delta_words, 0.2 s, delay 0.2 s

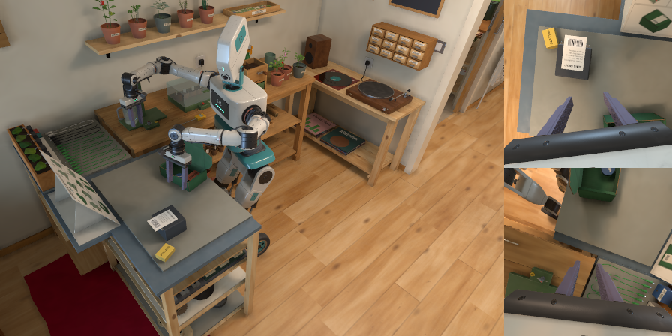R -583 1082 1677, 0 100 0, -59 0 -80, 40. L -296 1116 1235, -7 99 -13, -84 1 54, 75. Base. Camera 1307, 3 63 77, 100 -5 0

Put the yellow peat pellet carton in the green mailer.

R right 0 tipaway 0 L left 12 down 11 near 115 tipnear 6 ccw 1 tipleft 3 B500500500
